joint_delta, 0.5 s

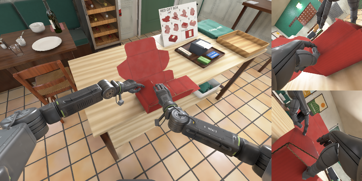R joints 26 44 -63 113 -34 -47 70, 534 -120 886, 67 0 -75, 70 35 62, 81, tips 13 -10 103, 18 88 105, 3 89 105, -11 90 102, -23 87 86. L joints 51 30 -74 84 60 -22 -3, 580 0 861, 24 -30 -92, -56 73 -38, 0, tips 28 -65 80, 24 -93 102, 4 -34 54, -9 -32 50, -18 -32 46. Torso joints 752. Base. Head 0 50. Camera 130 0 1417, 64 0 -77, 0 -100 0

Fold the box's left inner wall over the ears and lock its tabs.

R553439458497658401358500t500500501i500502500m500499500r500500500l500501500 L500498498499498495500500t500501500i501508502m500500501r500500500l500500500 B500500500
